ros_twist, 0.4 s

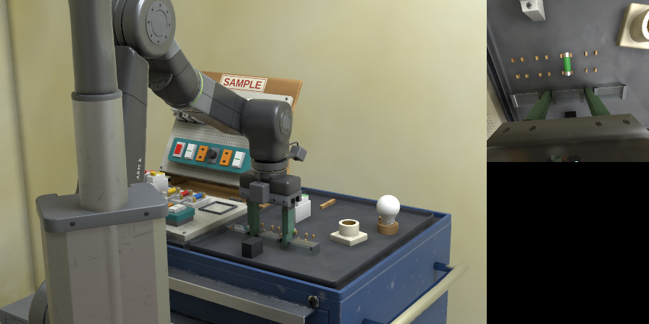R 301 -392 21, 0 0 -100, -84 -54 0, 63. Base. Camera -986 140 547, 90 -34 -26, -36 -93 -2

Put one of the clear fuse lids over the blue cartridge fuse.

twist: {linear: {x: -0.001, y: 0.000, z: -0.001}, angular: {x: 0.01, y: 0.00, z: 0.00}}
gripper: {position: 0.023}
cmd_vel: {linear: {x: 0.000, y: 0.000}, angular: {z: 0.000}}
